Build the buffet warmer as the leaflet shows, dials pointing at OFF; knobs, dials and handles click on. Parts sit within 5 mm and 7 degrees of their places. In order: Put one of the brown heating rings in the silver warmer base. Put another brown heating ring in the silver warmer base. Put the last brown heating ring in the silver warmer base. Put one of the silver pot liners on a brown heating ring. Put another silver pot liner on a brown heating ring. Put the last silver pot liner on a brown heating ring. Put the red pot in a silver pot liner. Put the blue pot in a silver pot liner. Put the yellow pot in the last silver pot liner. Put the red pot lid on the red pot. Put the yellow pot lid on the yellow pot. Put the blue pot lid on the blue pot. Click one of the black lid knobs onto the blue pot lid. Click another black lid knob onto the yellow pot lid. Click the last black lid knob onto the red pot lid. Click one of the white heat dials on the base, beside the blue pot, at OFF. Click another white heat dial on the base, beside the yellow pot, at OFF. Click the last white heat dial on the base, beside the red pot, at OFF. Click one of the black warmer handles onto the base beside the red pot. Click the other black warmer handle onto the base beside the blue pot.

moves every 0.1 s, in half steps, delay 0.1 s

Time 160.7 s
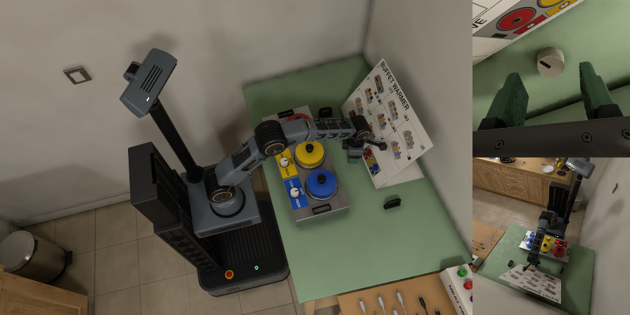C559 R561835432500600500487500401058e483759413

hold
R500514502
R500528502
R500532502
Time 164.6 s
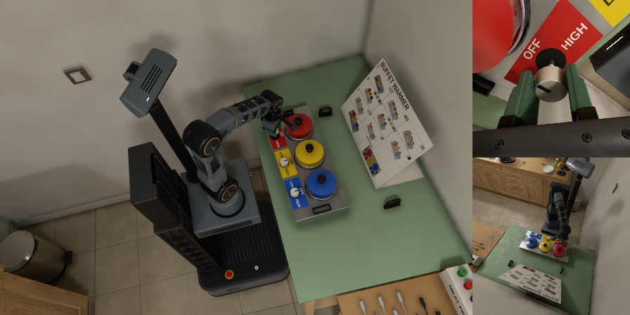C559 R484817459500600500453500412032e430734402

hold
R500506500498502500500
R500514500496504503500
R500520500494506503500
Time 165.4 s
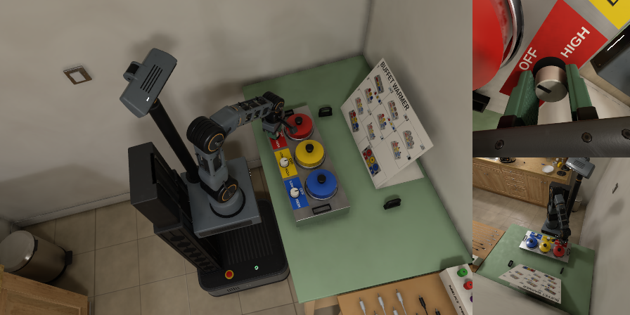C559 R484822459497600496449495414032e433734406

R500518500
R500514500
R500506500
hold
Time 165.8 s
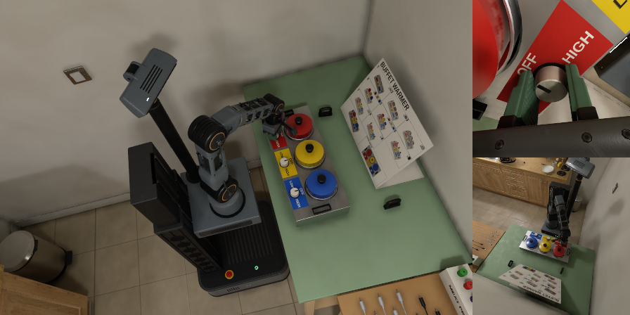C559 R484825459498600496449496414032e434734407

hold
R500512498
R500520498
R498526498
R498532498
R497532496
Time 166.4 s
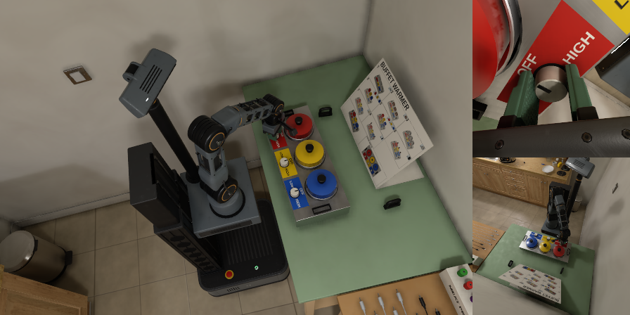C559 R484825459498600497449496414032e434734407

hold
hold
R500520498
R500512498
R500504498
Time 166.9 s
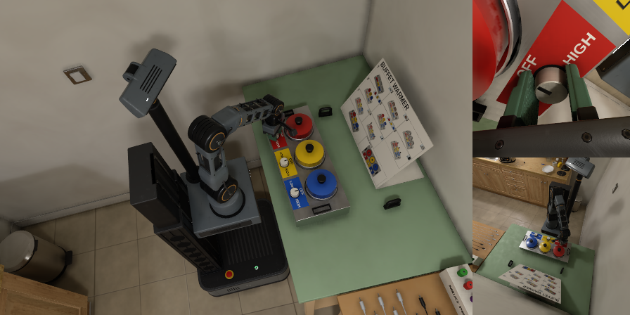C559 R484826459498600497449497414032e435735407

R500498498
hold
R500496500
hold
hold
R500498500
R500498500498500502514
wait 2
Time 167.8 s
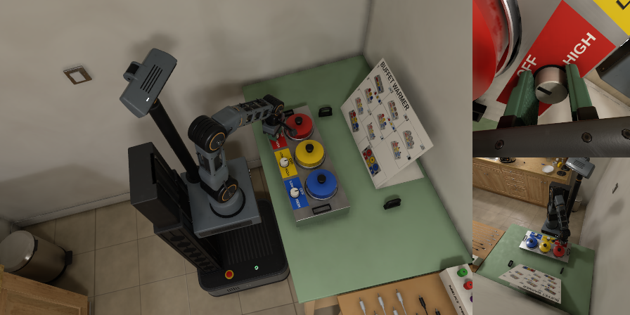C559 R484826459498600497449497414032e434734407

hold
hold
R500502498
hold
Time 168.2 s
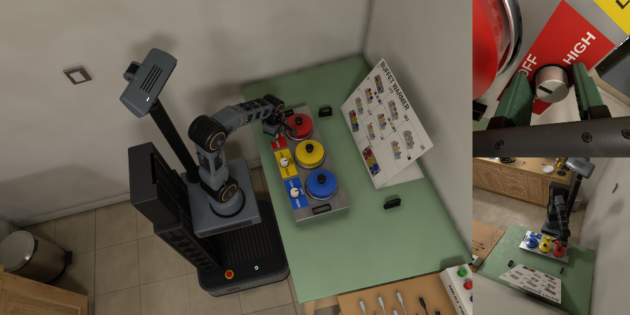C559 R484825459497600497449496414046e435734407

hold
hold
R500476500500500500492
R502448502500498500500
R513418508500490500500
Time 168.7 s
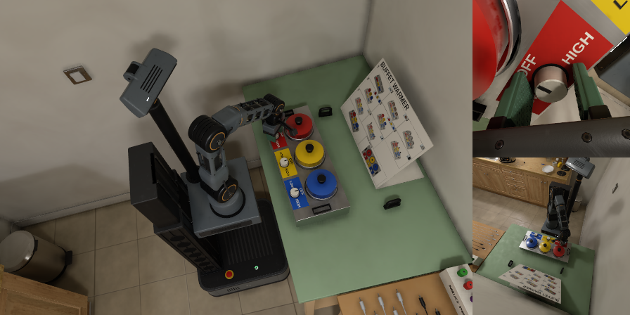C559 R484824459497600496449495414046e434734406

R528402516500482500500
R553406531502478500500
R575426544502476500500
R596462555502474500500
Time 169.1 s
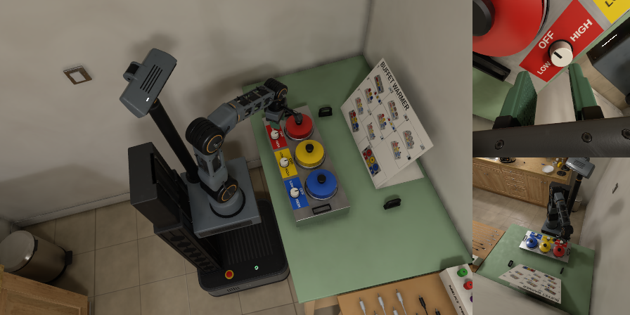C559 R490804462498600497459496409038e434734406

R605496562502474500500
R608522564502476500500
R605542562502476498500
R596562555502476498500
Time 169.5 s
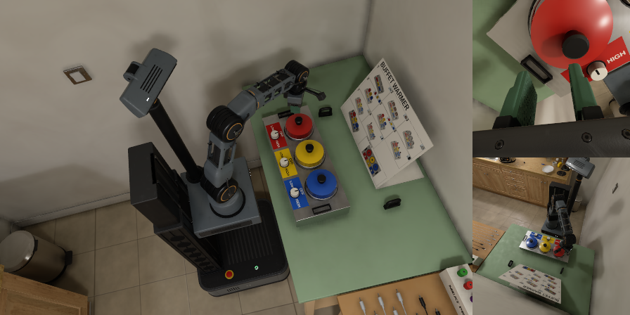C559 R511801475498600498477497403038e450740420

R590578552504476497500
R585586549504476499500
R577584544502476500500
R561570536502480498500
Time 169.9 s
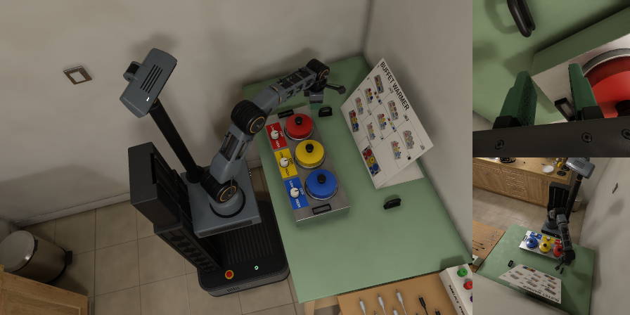C559 R531815487499600499494499400038e468754433

R544552526502486498500
R524528513
R509512505502498500500
hold
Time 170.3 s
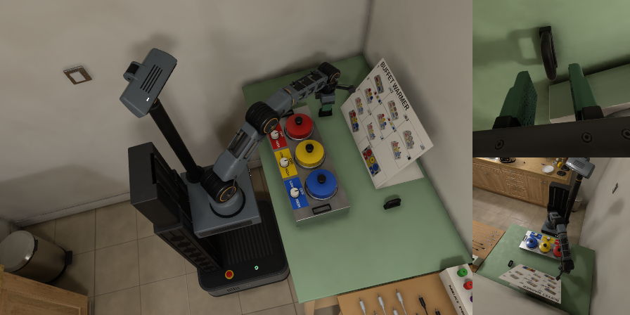C559 R541826492500600499505499400038e476766440

R500500500
R500502500
R500514500500502500500
R500526502
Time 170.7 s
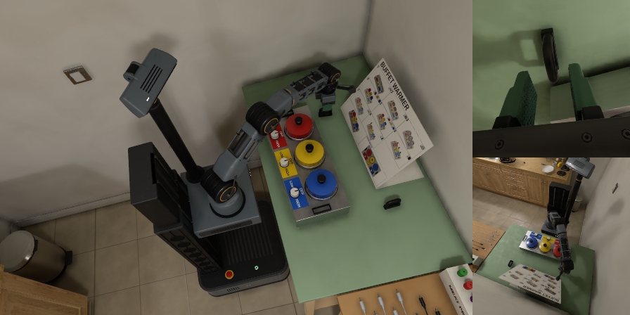C559 R541827493500600500505500400038e476766439

R500530502500502500500
R498528500500502500484
R498528498
R500526500
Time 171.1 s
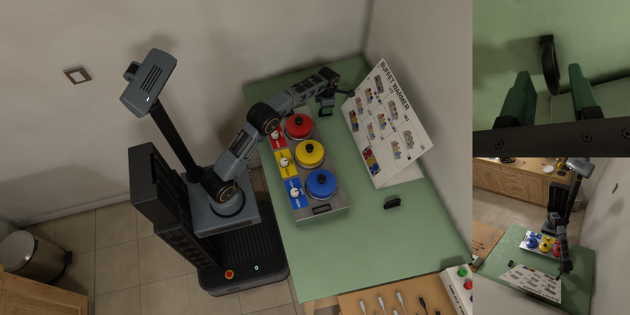C559 R541833493500600500504500400038e477768440

R502516500
hold
hold
R500498500500500500478
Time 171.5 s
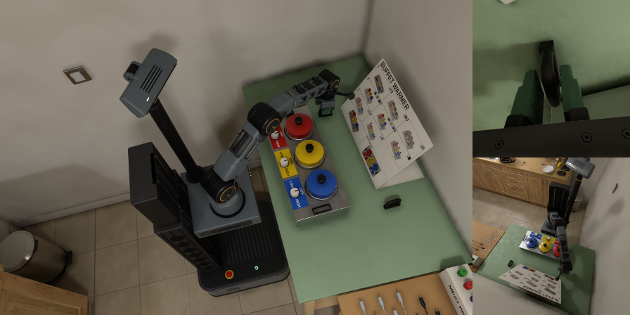C559 R541836493500600500504500400022e477768440

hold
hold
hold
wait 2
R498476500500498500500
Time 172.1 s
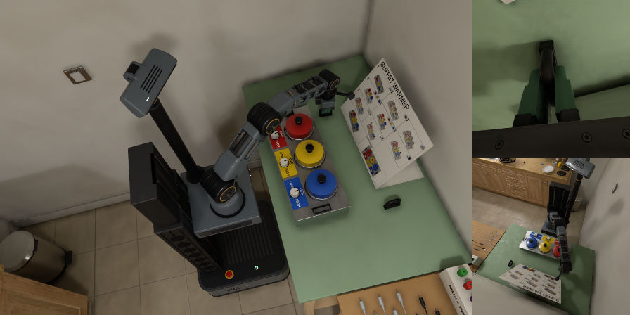C559 R541836493500600500504500400011e477768440

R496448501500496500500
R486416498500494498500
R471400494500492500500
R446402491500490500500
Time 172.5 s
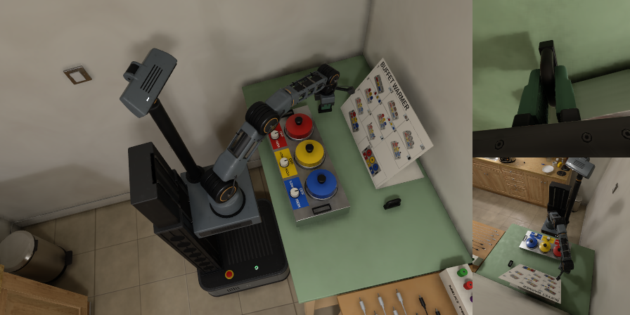C559 R540826493500600500506500400012e475765439

R424418488500490500500
R403450485500490500500
R388482481500490502500
R384502480500490502500
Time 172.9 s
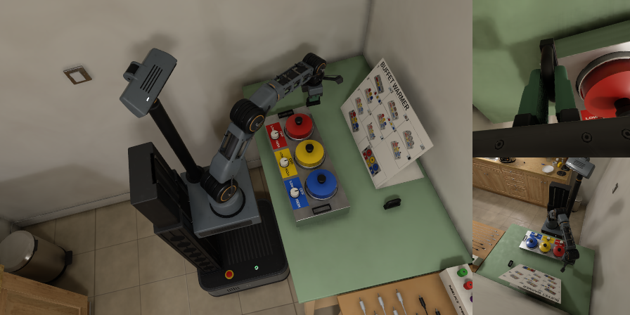C559 R524809490501600500514500401011e462751432

R390510481500490500500
R411514486498492500500
R438514490498494502500
R469508494
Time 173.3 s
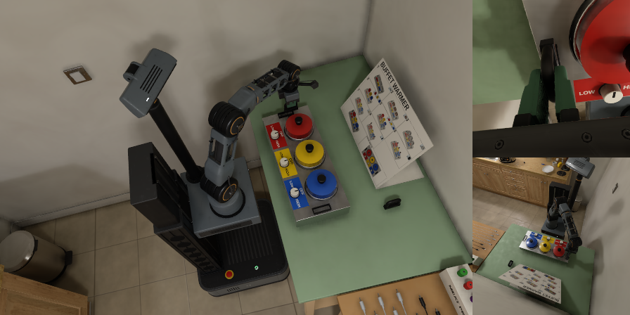C559 R501810486501600500521500402011e448741423

hold
hold
hold
R500504500500500502500
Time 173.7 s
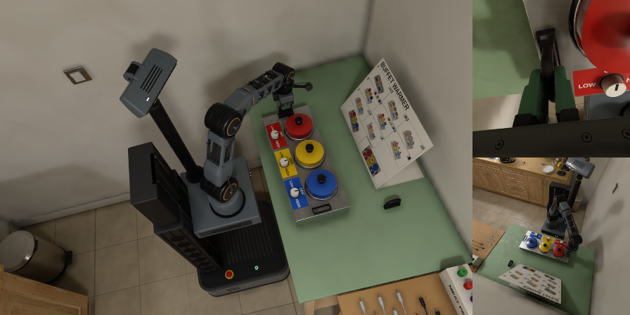C559 R497811485500600500522500403011e446740422

R500508500501498508500
R500512500501498510500
R502514500
R500514500
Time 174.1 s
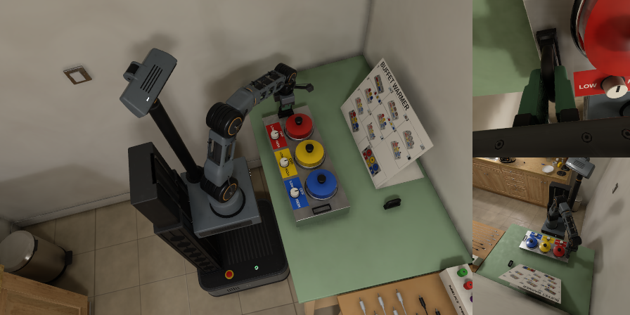C559 R497813486495600500523501403011e447740423

R500514500
R498514500
hold
hold
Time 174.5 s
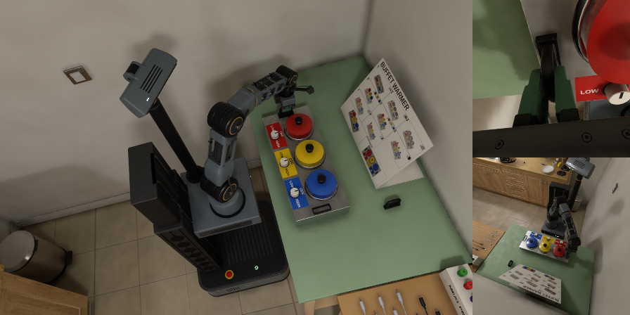C559 R497816486495600501523502403011e448741424

R498512498
R498520498
R498530498
R498538498
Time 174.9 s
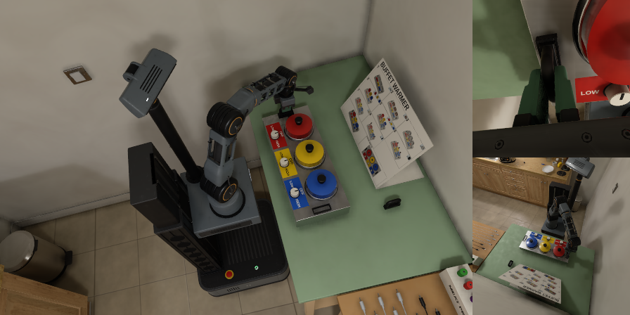C559 R497816486497600501523502403011e448740423

R498540498
hold
hold
R500526498
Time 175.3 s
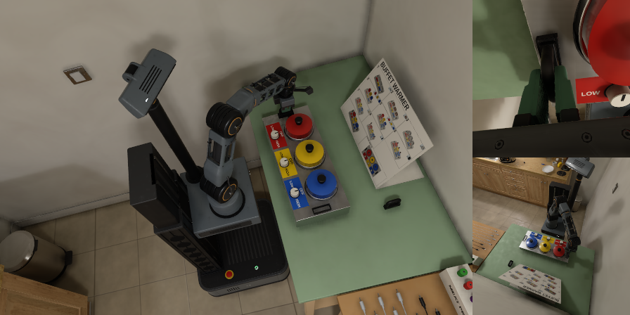C559 R497816486497600502523503403011e447740423

R500516498
R502506500
R502498500
R502496500
